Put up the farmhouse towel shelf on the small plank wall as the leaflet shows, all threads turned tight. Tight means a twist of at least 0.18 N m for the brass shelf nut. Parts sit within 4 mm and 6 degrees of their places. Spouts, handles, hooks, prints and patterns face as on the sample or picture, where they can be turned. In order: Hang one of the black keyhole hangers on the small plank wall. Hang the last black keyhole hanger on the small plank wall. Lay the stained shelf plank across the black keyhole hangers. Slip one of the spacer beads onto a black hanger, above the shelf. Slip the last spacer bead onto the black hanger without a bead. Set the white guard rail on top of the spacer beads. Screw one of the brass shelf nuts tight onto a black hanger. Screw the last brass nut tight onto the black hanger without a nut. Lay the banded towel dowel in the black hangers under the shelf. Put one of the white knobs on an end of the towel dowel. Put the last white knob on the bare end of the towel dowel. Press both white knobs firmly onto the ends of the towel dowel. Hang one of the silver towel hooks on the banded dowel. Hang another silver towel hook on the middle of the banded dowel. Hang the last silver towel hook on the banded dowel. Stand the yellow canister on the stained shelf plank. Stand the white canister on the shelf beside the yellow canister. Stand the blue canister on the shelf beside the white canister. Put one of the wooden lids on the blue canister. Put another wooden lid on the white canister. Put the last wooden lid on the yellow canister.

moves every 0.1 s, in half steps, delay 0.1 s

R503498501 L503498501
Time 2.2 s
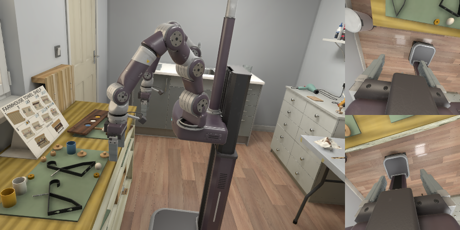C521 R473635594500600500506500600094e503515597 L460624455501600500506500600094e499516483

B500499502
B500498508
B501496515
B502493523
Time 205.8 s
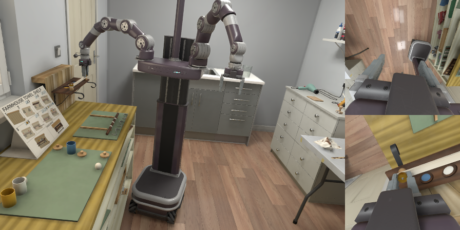C521 R342621728499600499480499402026e392520707 L587587573500600501403500526094e567481618

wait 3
R502494499
hold
hold
R502496499500500500511
hold
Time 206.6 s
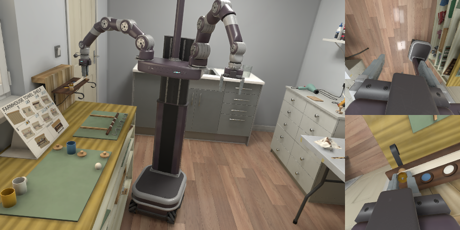C521 R342621728500600500480499402027e392520707 L587587573500600501403500526094e567481619

R504496499
hold
R502498499500496500500
R502498499500460500500
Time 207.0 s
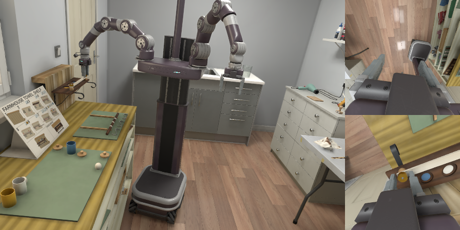C521 R342621728500600500480499402037e392520707 L587587573500600501403500526094e567481618

R502498499500416500500
R502498499500396500500
R502498499500392500500
R502498499500392500500
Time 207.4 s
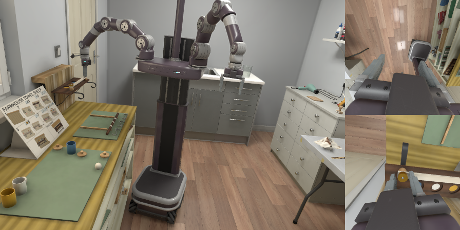C521 R342621728500600500541500409037e392520707 L587587573500600501403500526094e567481618

R502498499500392500500
R502498499498394501500
R502498499498394501500
R503498501500392500500
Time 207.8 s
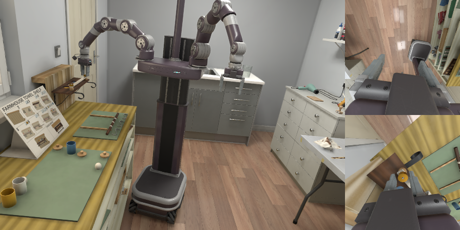C521 R342621728500600499594500467037e392521707 L587587573500600501403500526094e567481618

R504498499501392502500
R504498499500392500500
R502498499500392500500
R500498500500392500500
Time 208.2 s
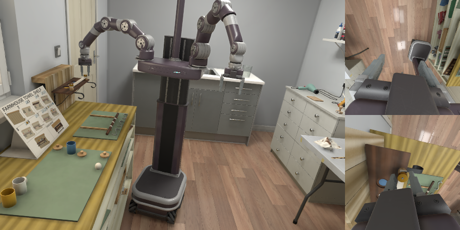C521 R342621728500600500588500547037e392520707 L587587573500600501403500526094e567481618

R502498499500392500500
R502498499500392500500
R502498499498394501500
R502498499498392501500
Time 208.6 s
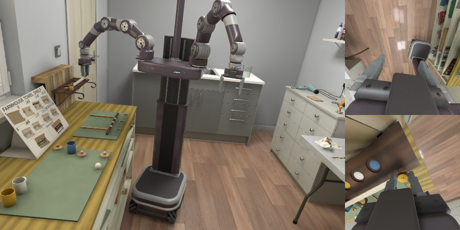C521 R342621728500600500526500597037e392520707 L587587573500600501403500526094e567481618

R503498501500392500500
R503498501501392502500
R502498499501392502500
R502496499500392500500
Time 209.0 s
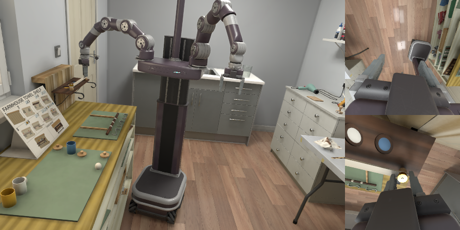C521 R342621728499600499446500584037e392520708 L587587573500600501403500526094e567481618

R502496499500392500500
R502498499500392500500
R502498499501392502500
R502498499501392502500
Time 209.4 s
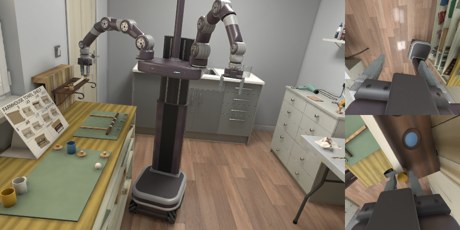C521 R342621728500600500402500518037e392521707 L587587573500600501403500526094e567481618

R502498499500394500500
R502498499500392500500
R502498499500396500500
R502498499500420500500
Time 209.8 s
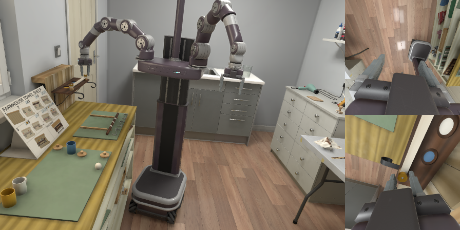C521 R342621728500600500419500441037e392521707 L587587573500600501403500526094e567481618

R502498499501450502500
R502498499499474503500
hold
R502498499500500500500
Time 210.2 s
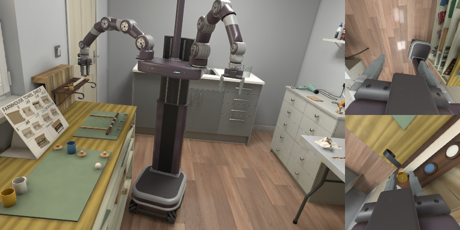C521 R342621728499600499444499417037e392520707 L587587573500600501403500526094e567481618

hold
R502498499500500500482
hold
hold
hold
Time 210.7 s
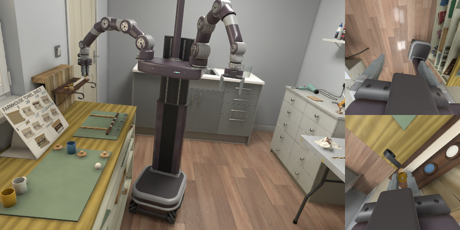C521 R342621728500600499444499417026e392520707 L587587573500600501403500526094e567481618

R502498499500506500500
R502498499500540500500
R502498499500580500500
R502498499502600499500
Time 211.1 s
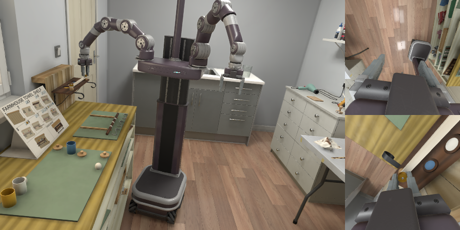C521 R342621728500600499428499431026e392520707 L587587573500600501403500526094e567481618

R502498499502602499500
R503498501499604498500
R503498501499604498500
R502498499501602497500
